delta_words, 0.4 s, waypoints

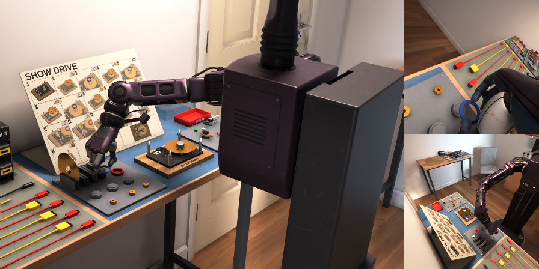R -215 678 1235, 0 100 -1, -44 -1 -90, 17, tips 14 18 91, 14 59 92, 5 37 56, -8 34 51, -18 34 46. Base. Camera 754, 2 41 91, 100 -6 0

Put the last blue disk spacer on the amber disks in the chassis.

R right 104 away 133 tipnear 4 cw 23 tipright 2 close 15t500503499i501495499m500500500r500500500l500500500 B500500500
